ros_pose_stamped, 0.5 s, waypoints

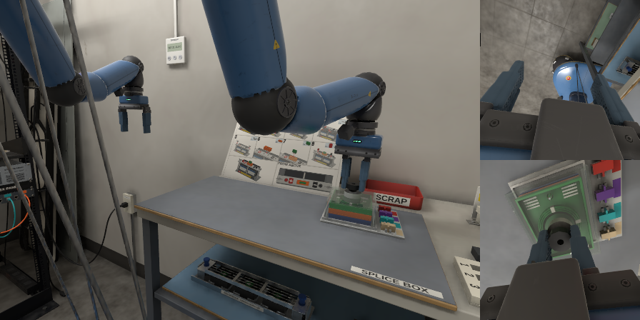R 456 -447 91, 0 0 -100, -24 -97 0, 29. L 568 308 178, 0 0 -100, 0 -100 0, 94. Base. Camera -188 -376 261, 93 32 -20, 33 -94 3
right_pose: {position: {x: 0.4562, y: -0.4467, z: 0.0909}, orientation: {x: -0.993, y: 0.121, z: 0.000, w: 0.000}}
right_gripper: {position: 0.0286}
left_pose: {position: {x: 0.5680, y: 0.3079, z: 0.1775}, orientation: {x: 1.000, y: 0.000, z: 0.000, w: 0.000}}
left_gripper: {position: 0.0940}
base: {forward: 0.0000, left: 0.0000, turn_left: 0.000}

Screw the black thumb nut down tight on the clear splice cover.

right_pose: {position: {x: 0.4558, y: -0.4459, z: 0.0876}, orientation: {x: -0.804, y: 0.595, z: 0.000, w: 0.000}}
right_gripper: {position: 0.0186}
left_pose: {position: {x: 0.5684, y: 0.3076, z: 0.1776}, orientation: {x: 1.000, y: 0.000, z: 0.000, w: 0.000}}
base: {forward: 0.0001, left: -0.0001, turn_left: 0.000}
